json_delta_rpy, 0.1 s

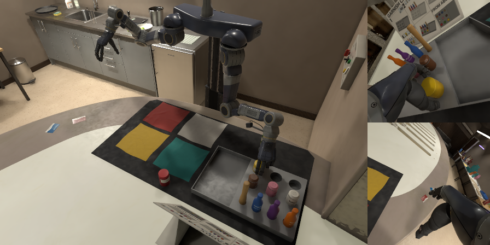R 419 -421 389, 0 0 -100, 100 0 0, 96, tips 15 -12 123, 21 106 124, 4 106 125, -13 107 122, -28 104 102. L 286 560 72, 0 0 -100, -91 -42 0, 76, tips 15 -1 124, 24 -92 126, 6 -92 125, -10 -41 65, -21 -39 59. Base. Camera 1011 797 989, -51 -53 -67, -69 72 -4

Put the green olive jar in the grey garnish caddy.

{"left": {"position": {"x": -0.6, "y": 0.7, "z": 13.6}, "grip": 0.83}}
